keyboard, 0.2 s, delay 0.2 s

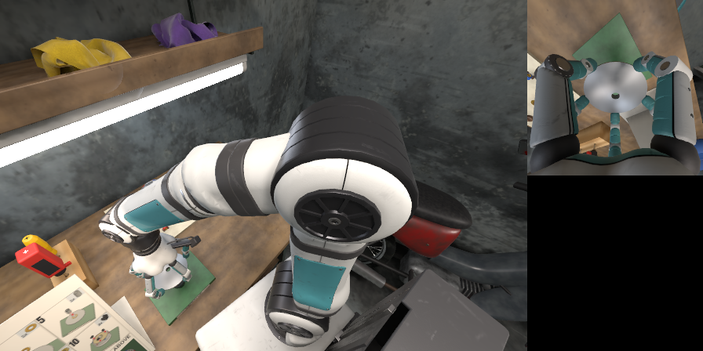R -263 601 225, 0 100 0, -64 0 -77, 94, tips 0 -54 146, 52 -17 146, 33 45 146, -33 44 146, -51 -17 146. Base. Camera 730, 0 71 70, 100 0 0

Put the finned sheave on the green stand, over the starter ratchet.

> f20 x15 little 0 1 0
